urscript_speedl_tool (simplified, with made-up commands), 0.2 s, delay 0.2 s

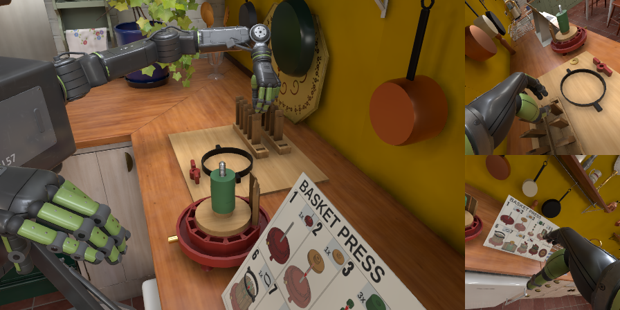R -177 279 270, 33 94 1, 94 -33 2, 96, tips 15 -12 123, 21 106 124, 4 106 125, -13 107 122, -28 104 102. L 75 429 1016, -15 98 -11, -33 5 94, 21, tips 15 -29 124, 23 -65 125, 6 -65 126, -10 -40 66, -21 -39 59. Base. Camera 1502, 0 51 86, 100 1 0

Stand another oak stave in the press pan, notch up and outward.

right: speedl(in_tool([0.000, 0.000, 0.000, 0.00, 0.00, 0.00]), a=5)
right: rq_move(0)
right: set_thumb([0.000, 0.000, 0.000])
right: set_index([0.000, 0.000, 0.000])
right: set_middle([0.000, 0.000, 0.000])
right: set_ring([0.000, 0.000, 0.000])
right: set_little([0.000, 0.000, 0.000])
left: speedl(in_tool([-0.009, 0.009, 0.060, -0.04, -0.01, 0.04]), a=5)
left: rq_move(199)
left: set_thumb([0.000, 0.000, 0.000])
left: set_index([0.000, 0.000, 0.000])
left: set_middle([0.000, 0.000, 0.000])
left: set_ring([0.000, 0.000, 0.000])
left: set_little([0.000, 0.000, 0.000])
set_base([0.000, 0.000, 0.00])
